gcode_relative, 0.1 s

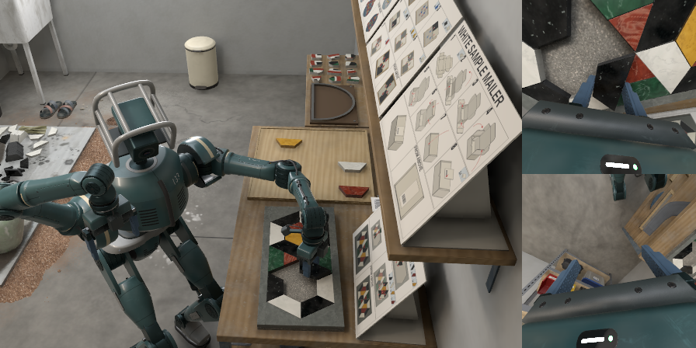R 320 -266 1161, 0 0 -100, 0 100 0, 110. L 575 219 885, 0 0 -100, -23 97 0, 48. Base. Camera 1299 -648 2130, -58 53 -61, 69 72 -3

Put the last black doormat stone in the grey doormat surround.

T2 G91 G1 X0.1 Y0.7 Z-1.6 A0.0 B0.0 C0.0 S38.9
